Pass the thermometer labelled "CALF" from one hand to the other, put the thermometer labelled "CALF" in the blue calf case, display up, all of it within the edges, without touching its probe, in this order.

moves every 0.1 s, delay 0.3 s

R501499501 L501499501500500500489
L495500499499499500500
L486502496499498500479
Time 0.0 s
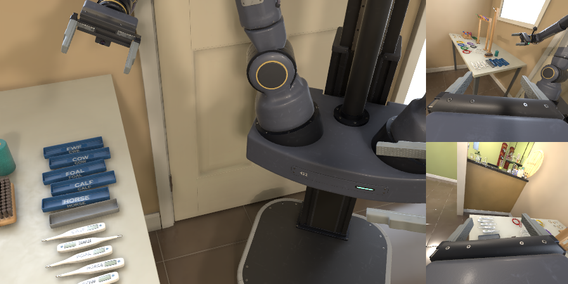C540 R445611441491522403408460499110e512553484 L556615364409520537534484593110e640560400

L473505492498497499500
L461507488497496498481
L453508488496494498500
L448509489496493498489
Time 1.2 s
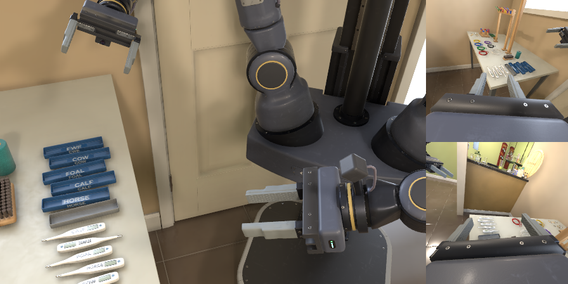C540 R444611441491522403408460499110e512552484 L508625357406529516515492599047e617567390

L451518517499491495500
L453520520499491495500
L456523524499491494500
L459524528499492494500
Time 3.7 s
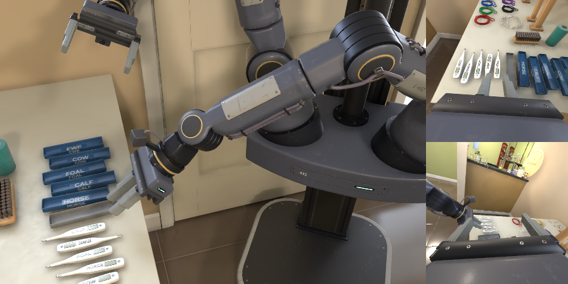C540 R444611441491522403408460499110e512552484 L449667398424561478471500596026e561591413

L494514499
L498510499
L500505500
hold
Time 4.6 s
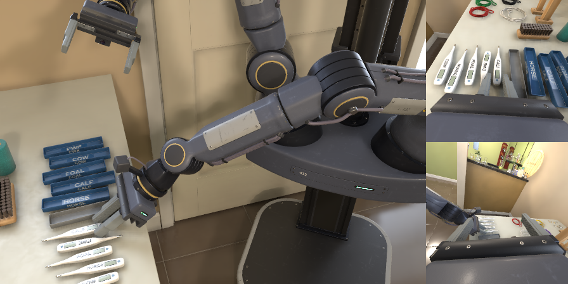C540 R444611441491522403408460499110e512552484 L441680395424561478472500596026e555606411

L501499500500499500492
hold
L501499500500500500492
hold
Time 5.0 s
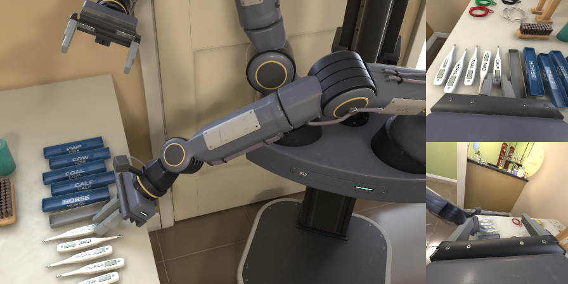C540 R444611441491522403408460499110e512552484 L441680396424561478472500596018e555606410

hold
hold
hold
hold
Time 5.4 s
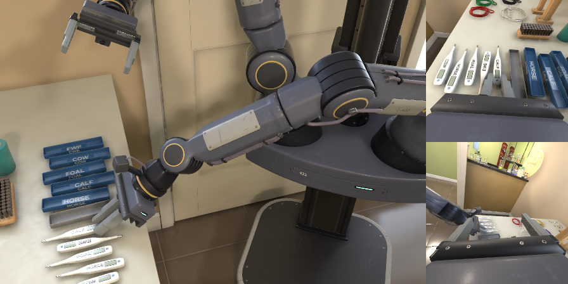C540 R444611441491522403408460499110e512552484 L441680395424561478472500596018e555606410

L502499501
L503498501
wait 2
L501500501
R501499501500500500489
L502493501
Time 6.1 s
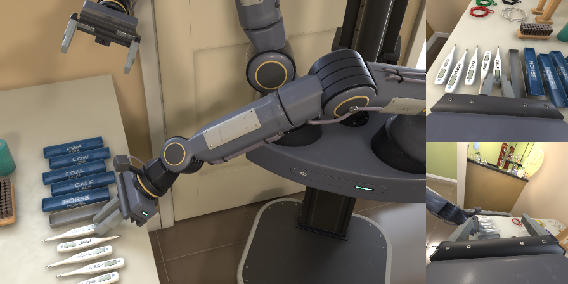C540 R444611441491522403408460499110e512552484 L441679396424561478472500596018e555605411

R501499501500500500479 L504483502
R502499500 L510475501500503501500
R502499500500500500490 L517471500500508500500
L524472498500514500500
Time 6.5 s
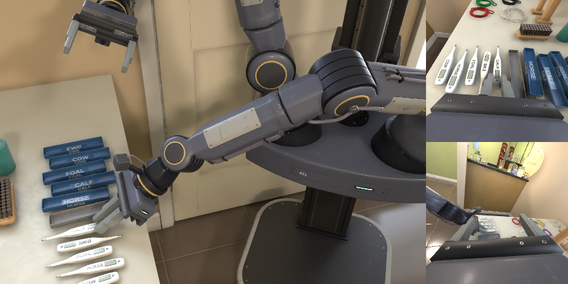C540 R444611441491522403408460499093e512552484 L441678396424561478472500596018e555605410

R501499500500500501489 L527478497500518500500
L528484497500520500500
R501499501500500500490 L528486498500520500500
R505501498501499499500 L528485497500520501500
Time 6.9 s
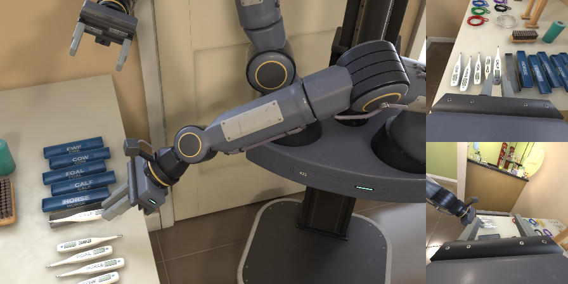C540 R444611441492522403408460499072e512552484 L449667395422561488485500599018e563597402

R511504492502496497489 L529485497501520501500
R520509483504493495500 L529485496501520500500
R526513477507490493490 L529485496500521500500
R532516472509488492500 L529486497500521500500
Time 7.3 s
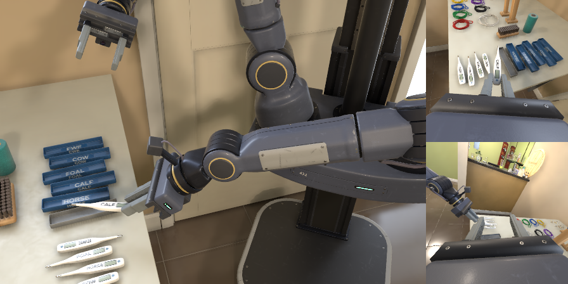C540 R445611440493523403408461497051e512552484 L460661394421561510513501599018e579603379

R536518468511487492500 L530486497501521501500
R537519467512486492500 L530486497501520500500
R539520466512486493500 L531486496501520500500
R538520467512487494500 L530486496500520500500
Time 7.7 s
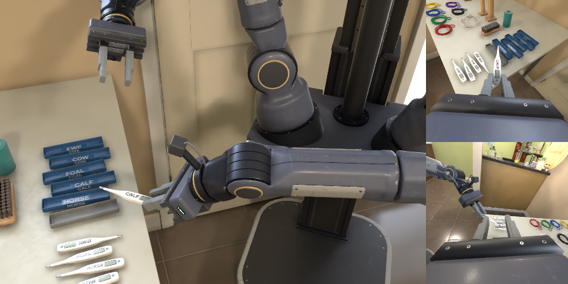C540 R456617429510533406406472480036e514552485 L472655392427561532541501591018e591617366

R538520466513487495500 L531486496500520500500
R536519468513488496500 L530487497501519500500
R533517471512489497500 L527488496501518500500
R526513478510491498500 L521491497500514500500
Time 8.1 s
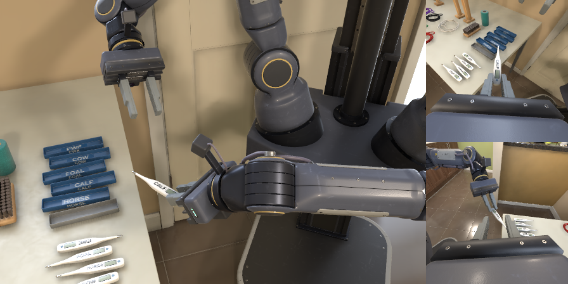C540 R472626414532547417410487458036e513552486 L484650390439561551565501576018e597624363

R519508485507494499500 L515493499500510500500
R511504492503497500500 L509496500
L505498501500502500500
L502499501500501500500
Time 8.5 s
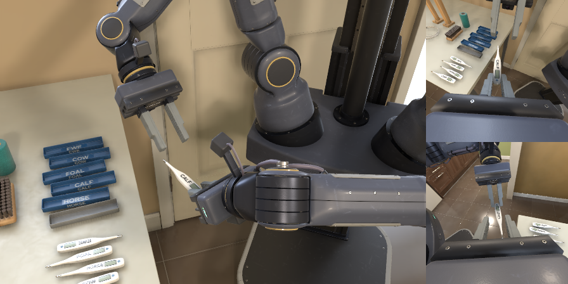C540 R484633403546557432417499444036e507554484 L494645388452560563580501560017e598625362

hold
hold
L501499500
hold
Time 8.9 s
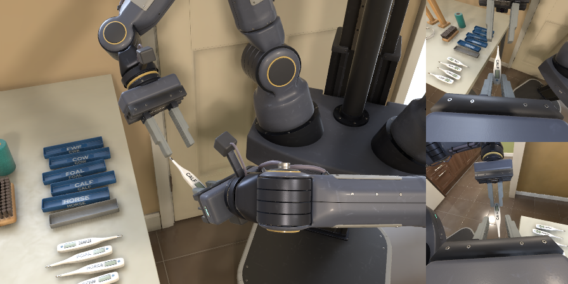C540 R485634401547558434418500442036e505555484 L495645388454560565582500557017e598625362

R502498501
hold
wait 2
R505503496
R508508491500500501500
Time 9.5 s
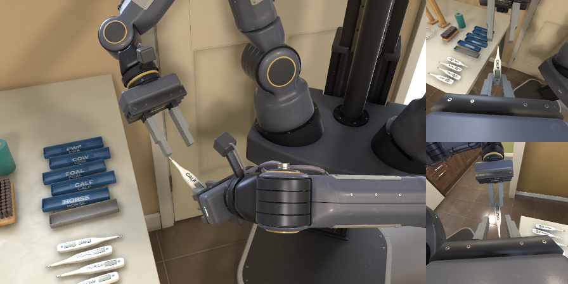C540 R485634402547558433418500442036e506554484 L495645388454560565582500557017e598625362

R512513487500499501500
R512515485500499501500
R510515488
R507514493
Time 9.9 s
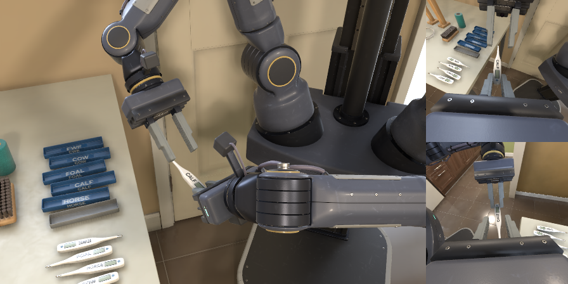C540 R487636399546559434418499442036e505555484 L495645388454560565582500557017e598625362

R504512497500500501500
R503508498
R502504499
hold
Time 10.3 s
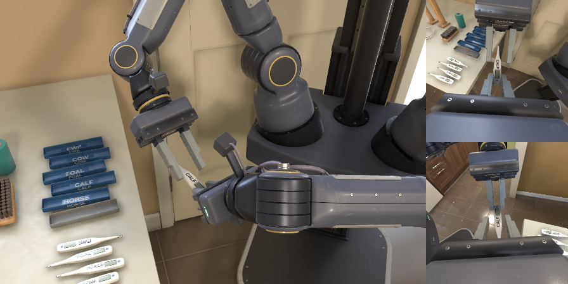C540 R491643394547559434419499441036e499557481 L495645388454560565582500557017e598625362

hold
R501499501500500500492
hold
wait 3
R501499501500500500492
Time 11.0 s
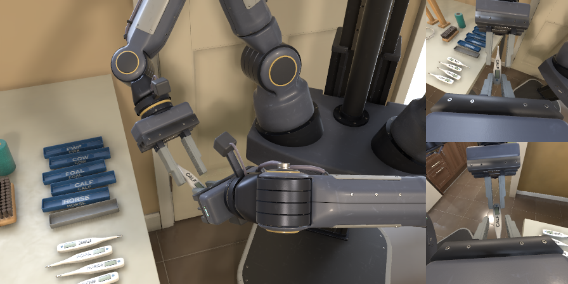C540 R491644394546559434419498441036e498557480 L495645388454560565582500557017e598625362

hold
R501499500500500500492
hold
hold
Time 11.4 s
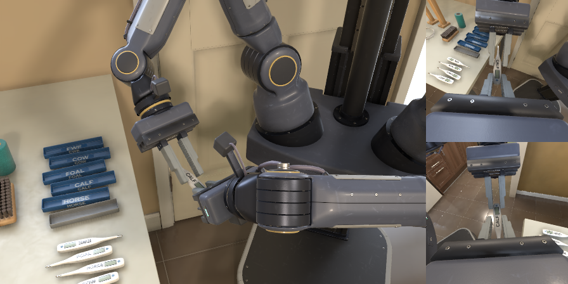C540 R491644394547559434419499441019e498557480 L495645388454560565582500557017e598625362

R502499501
R502499501500500500493
hold
hold
L501499501500500500519
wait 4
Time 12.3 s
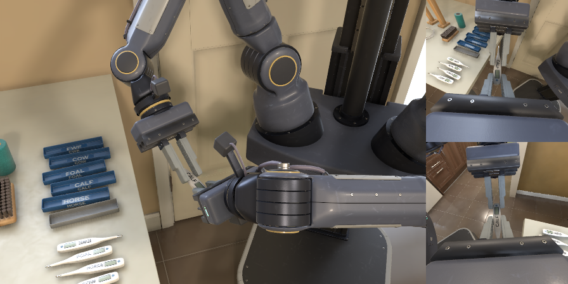C540 R491644394547559434419499441016e498557480 L495645388454560565582500557017e598625362

hold
L503498497
L507496491
R499500500500502500500 L513492484
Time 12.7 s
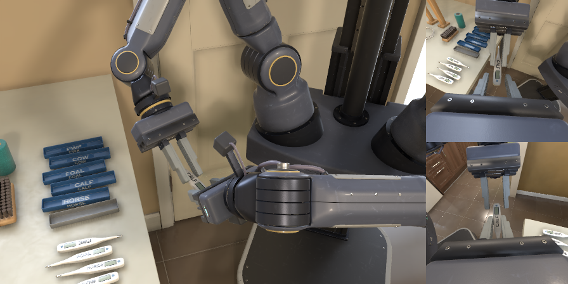C540 R491644394547559434419499441016e498557480 L495645388454560565582500557036e598625362

R495501499501505500500 L518488478
R490502498502509500500 L522483472
R485504496502513501500 L524479469499500499500
R482506496503516501500 L523477471499500499529
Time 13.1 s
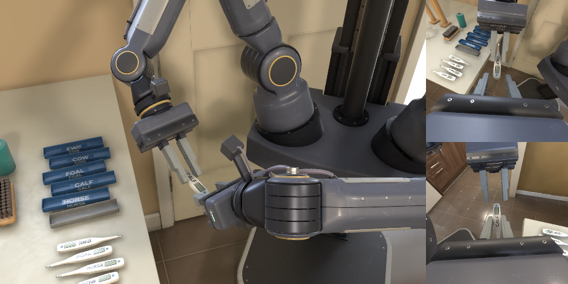C540 R490645394546559434418499443016e498557480 L498643383454560565582500557036e599624362

R479506497503518500500 L520479476
R477506498503519499500 L515484481500500500534
R476507499504520499500 L511488486
R477507500504519499500 L507492493
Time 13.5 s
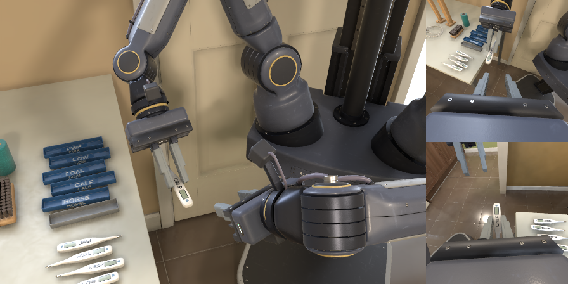C540 R482647392530562428407501463016e499557481 L508633369455561565582500557036e604619361

R477506502503519500500
R477506503503519500500 L501499500
R478506504503519499500
R477507505503519499500
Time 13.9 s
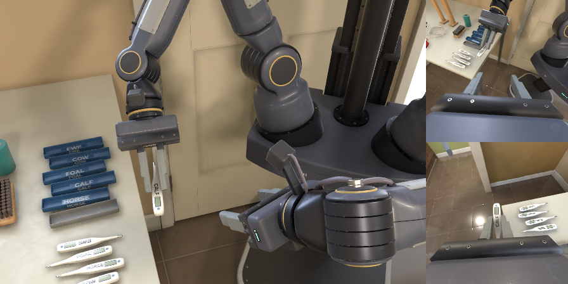C540 R473650392513565425401504487016e499557481 L511630365455561565582500557070e605617361

R478507507503519499500
R478506508503520499500
R479506509503519500500
R478506510503519500500
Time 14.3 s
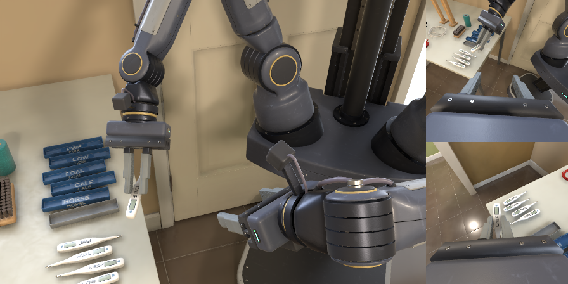C540 R463653393493569428401505515016e499557481 L511630365455561565582500557070e604617361

R479507511503519499500
R480506512502519499500
R480506514502520500500e492504501
R481506515502519500500e491504502
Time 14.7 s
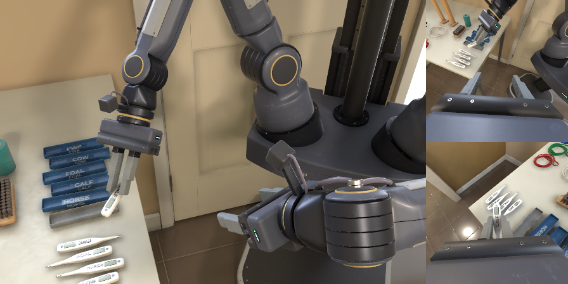C540 R453656397475572435409505542016e499557480 L511630365455561565582500557070e604617361

R481506516502520500500e492504499
R482506516502520500500e492504497
R484506517502519500500
R484506519502519500500
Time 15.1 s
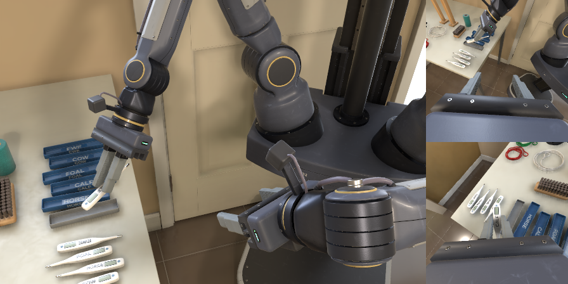C540 R445659403459574447425505566016e496558480 L511630365455561565582500557070e604617361

R485506520502519501500
R486505519502518501500
R488505517502516501500
R491504514501513501500
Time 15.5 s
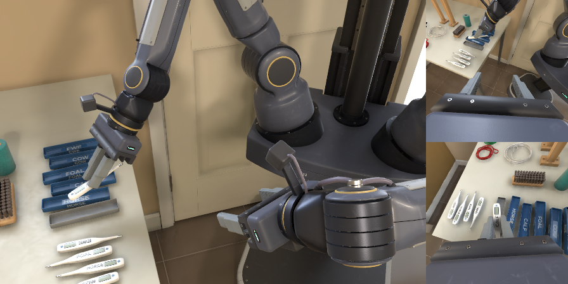C540 R437662410446575463446503584016e493559479 L511630365455561565582500557070e604617361

R495502510501510501500
R498500507 L502499501
R500500503500502500500
hold
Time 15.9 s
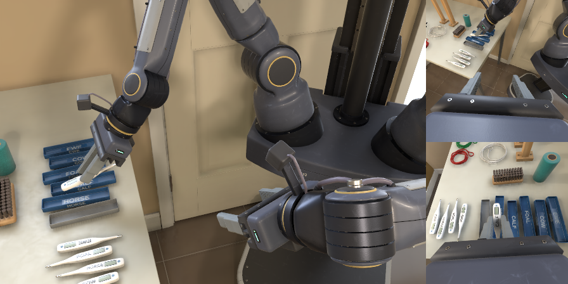C540 R432665417439575477465501594016e490561477 L511630365455561565582500557070e604617361

hold
hold
R496500505
R491501509501500500500
R488502513501501500500
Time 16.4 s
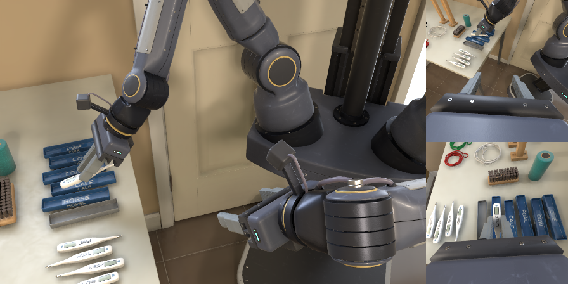C540 R432665418438575479469500595016e490561477 L511630365455561565582500557070e604617361

R488502513
R488503513500501500500
R490505511
R494507507
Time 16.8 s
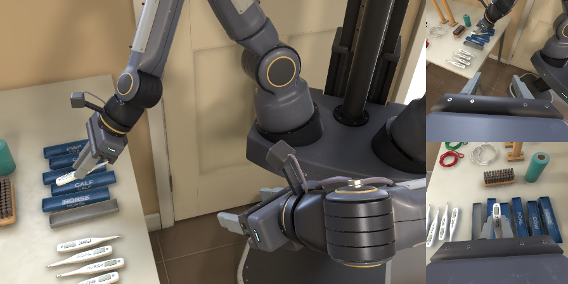C540 R428666421438576480469500595016e490562477 L511630365455561565582500557070e604617361

R498508503
R500508501500500500500
R501509500
R501509500
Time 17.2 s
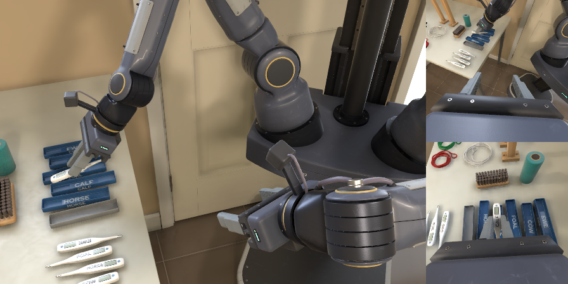C540 R424669425438576481470500595016e487563478 L511630365455561565582500557070e604617361

R502509500
R502507501
R501506501
R501505501
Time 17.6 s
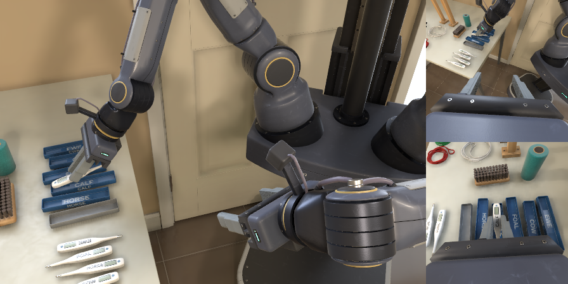C540 R424673425438576481470500595016e484565477 L511630365455561565582500557070e604617361

R501504501500500500510
R501501501500500500508
hold
hold
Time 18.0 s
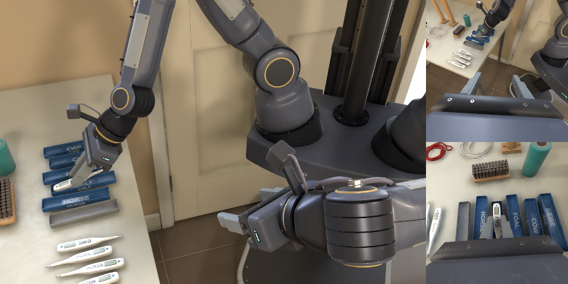C540 R424676425438576481470500595016e482567476 L511630365455561565582500557070e604617361

hold
hold
hold
hold
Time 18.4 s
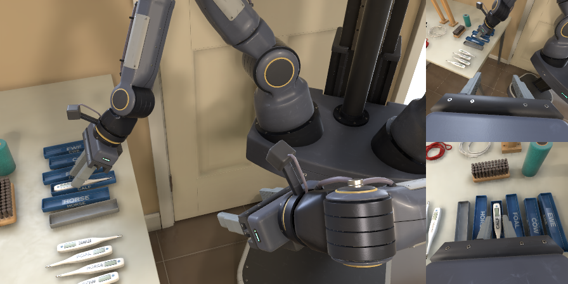C540 R424676425438576481470500595024e482567476 L511630365455561565582500557070e604617361

R504491501500500500505
R507482502500500500517
R513474504
R520470507500501500525
R531471510
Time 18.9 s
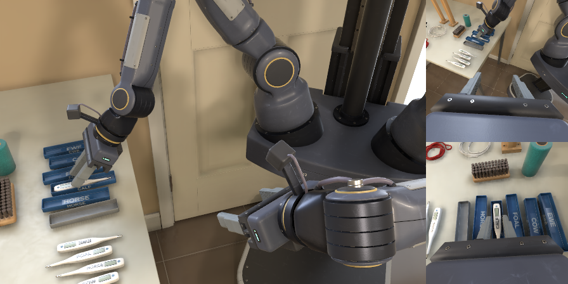C540 R425674425438576481470500595025e485565477 L511630365455561565582500557070e604617361

R537473512500500500511
R536478511
R531481510500500500504
R522487508
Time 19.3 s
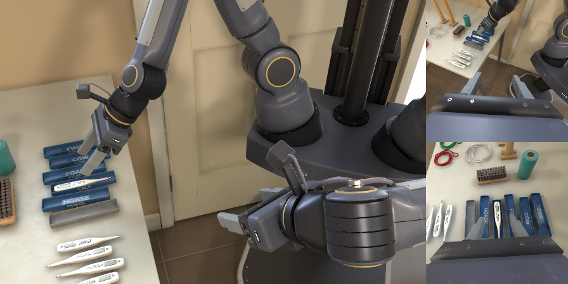C540 R434663428438576481471500596062e500556482 L511630365455561565582500557070e604617361

R515491505
R508496503
hold
hold
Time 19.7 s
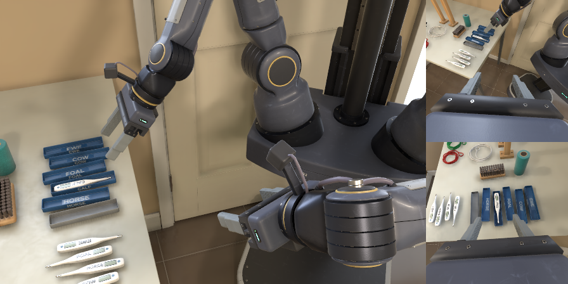C540 R445656431438576481470500596070e511553486 L511630365455561565582500557070e604617361

R501499500
hold
hold
hold
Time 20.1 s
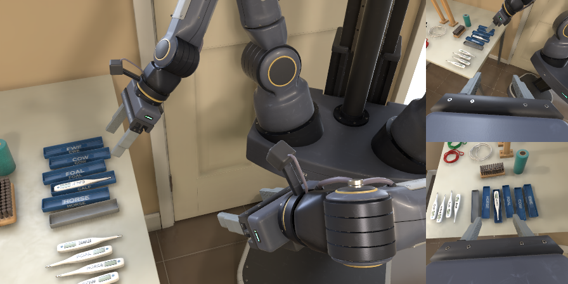C540 R447655432438576481470500596070e513553487 L511630365455561565582500557070e604617361

R501499501
hold
hold
hold
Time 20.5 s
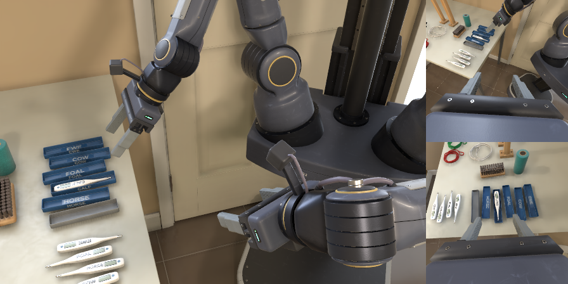C540 R447655432438576481470500596070e513553487 L511630365455561565582500557070e604617361

hold
hold
hold
hold
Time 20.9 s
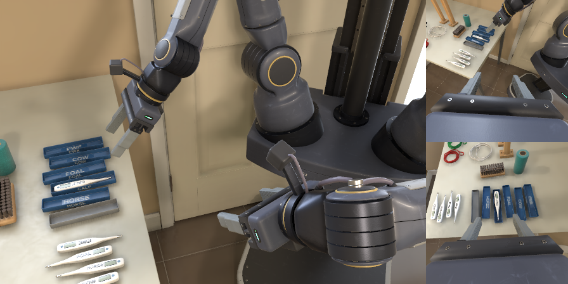C540 R447655432438576481470500596070e513553487 L511630365455561565582500557070e604617361

done
